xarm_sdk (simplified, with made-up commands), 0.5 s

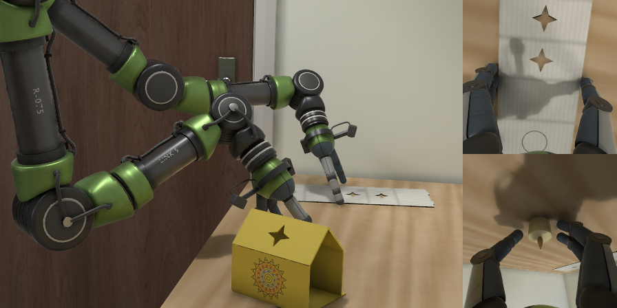R 540 -154 27, 39 11 -91, -29 96 0, 54, tips 0 -36 145, 12 35 146, -12 35 146. L 769 147 15, 36 -12 -93, -39 -92 -3, 126, tips 0 76 145, 12 -74 147, -12 -75 146. Base. Camera 50 -1377 465, 29 93 -22, 96 -29 2
right.set_servo_cartesian([539.6, -154.3, 27.0, -179.8, 24.2, -163.3])
right.set_gripper_position(363)
right.move_thumb(0.0, -36.2, 145.3)
right.move_index(11.5, 34.7, 146.5)
right.move_middle(-11.5, 34.7, 146.5)
left.set_servo_cartesian([768.8, 146.8, 15.4, -178.0, -22.2, -24.0])
left.set_gripper_position(850)
left.move_thumb(0.0, 76.2, 145.0)
left.move_index(11.5, -74.1, 146.5)
left.move_middle(-11.5, -75.2, 146.1)
base.move(0.0, 0.0, 0.0)

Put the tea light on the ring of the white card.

right.set_servo_cartesian([540.1, -154.5, 26.0, -179.8, 24.2, -163.3])
right.set_gripper_position(210)
right.move_thumb(0.0, -25.9, 144.9)
right.move_index(11.5, 25.4, 146.0)
right.move_middle(-11.5, 25.4, 146.0)
left.set_servo_cartesian([760.6, 136.9, 11.4, -177.7, -21.2, -18.4])
left.set_gripper_position(794)
left.move_thumb(0.0, 73.2, 146.1)
left.move_middle(-11.5, -72.2, 147.2)
base.move(0.1, 0.0, 0.0)
